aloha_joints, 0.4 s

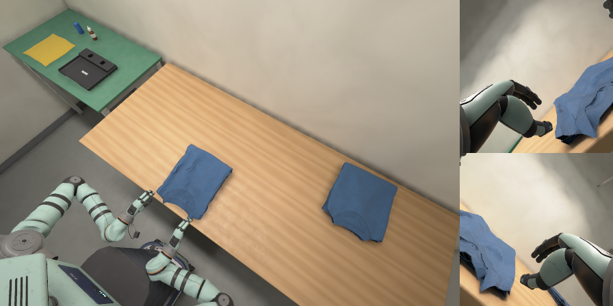R joints 57 50 -86 137 4 -128 141, 450 -119 82, 78 -1 -62, 62 0 78, 34, tips 13 16 105, 17 63 105, 3 63 105. L joints 56 46 -86 136 3 -129 139, 447 99 81, 78 -1 -62, -62 0 -78, 34, tips 13 -16 105, 18 -63 106, 4 -63 105. Torso joints 188. Base. Camera 458 -328 1048, 36 23 -90, 55 -84 1
[0.979, 0.796, -1.495, 2.367, 0.058, -2.244, 2.424, 0.43, 0.013, -0.016, 0.105, 0.018, -0.063, 0.106, 0.004, -0.063, 0.105, 0.987, 0.865, -1.507, 2.390, 0.062, -2.230, 2.453, 0.42, 0.013, 0.016, 0.105, 0.017, 0.063, 0.105, 0.003, 0.063, 0.105, 0.188, 0.000, 0.000, 0.000]

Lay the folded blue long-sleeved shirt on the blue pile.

[1.018, 0.805, -1.354, 2.393, 0.330, -2.192, 2.340, 0.74, 0.013, -0.003, 0.105, 0.018, -0.075, 0.106, 0.004, -0.076, 0.105, 1.027, 0.888, -1.375, 2.420, 0.319, -2.159, 2.373, 0.73, 0.013, 0.004, 0.105, 0.017, 0.075, 0.105, 0.003, 0.076, 0.105, 0.188, 0.000, 0.000, 0.000]
